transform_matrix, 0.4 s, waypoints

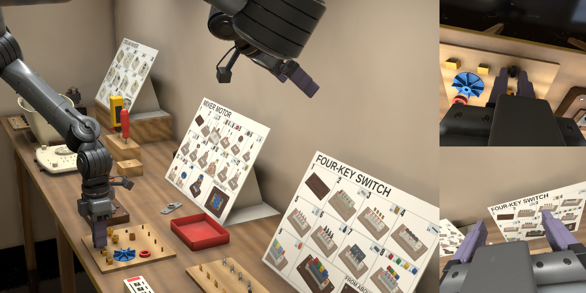R 471 -281 477, 74 -16 -65, -28 -95 -9, 94. L 253 168 30, 0 0 -100, 25 97 0, 20. Base. Camera -417 -1061 720, 63 72 -31, 75 -66 0
right matrix: 0.609 -0.284 0.741 0.471 -0.255 -0.954 -0.156 -0.281 0.751 -0.094 -0.653 0.477; gripper: 0.094
left matrix: -0.967 0.255 0.000 0.253 0.255 0.967 0.000 0.168 0.000 0.000 -1.000 0.030; gripper: 0.020
base: 0.000 0.000 0.000

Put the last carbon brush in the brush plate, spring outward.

right matrix: 0.609 -0.283 0.741 0.471 -0.255 -0.954 -0.155 -0.281 0.751 -0.094 -0.654 0.477
left matrix: -0.967 0.254 0.001 0.253 0.254 0.967 0.000 0.168 -0.001 0.000 -1.000 0.030; gripper: 0.000
